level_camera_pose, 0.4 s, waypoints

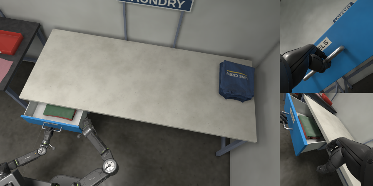R -381 1614 525, -4 100 8, -41 -9 91, 60, tips 12 3 104, 18 76 105, 4 76 105, -11 76 102, -23 77 91. L -705 1799 556, 15 57 81, -11 82 -56, 0, tips 13 -35 102, 18 -41 105, 3 -35 102, -11 -37 102, -24 -46 91. Base. Camera 2467, 2 89 45, 100 -2 0
R405903381496600508459491591060t500500500i500500500m500500500r500500500l500500500 L324950389515557581489582444000t500500500i500500500m500500500r500500500l500500500 B500500500

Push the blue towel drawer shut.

R405903381497600508459491591060l500500501 L325950399515557581489582444000t505477489i497518491m500503498r500501499l500502499
